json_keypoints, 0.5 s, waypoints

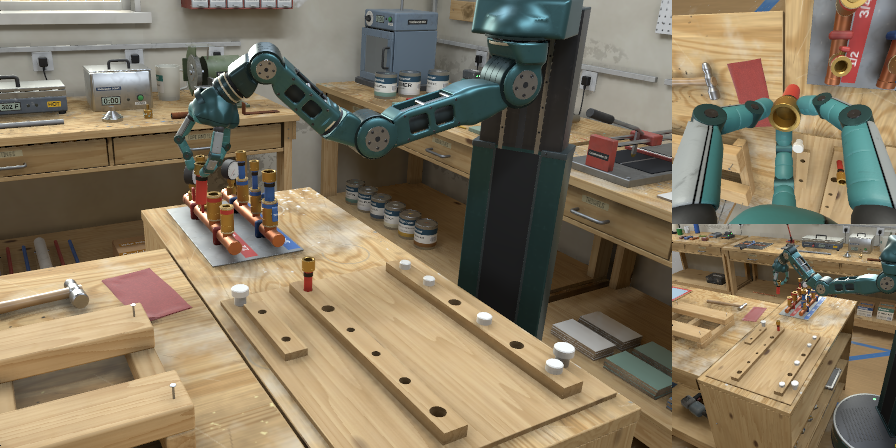R 566 -461 215, 16 -20 -97, -45 86 -25, 23, tips 0 -20 150, 20 12 152, -15 8 151. Base. Camera 1510 380 594, -81 -46 -37, -50 87 3
{"arm": {"points": [547.0, -437.0, 331.0, 575.7, -479.8, 220.4, 556.3, -442.5, 209.5], "thumb": [0.0, -20.2, 150.3], "index": [20.1, 11.6, 151.6], "middle": [-14.5, 8.4, 150.9]}, "base": [0.0, 0.0, 0.000]}

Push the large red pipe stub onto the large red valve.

{"arm": {"points": [441.6, -505.8, 338.4, 460.0, -552.7, 227.3, 449.3, -511.8, 216.8], "thumb": [1.0, 9.8, 132.3], "index": [-20.9, -12.4, 114.6], "middle": [24.5, -9.6, 119.9]}}
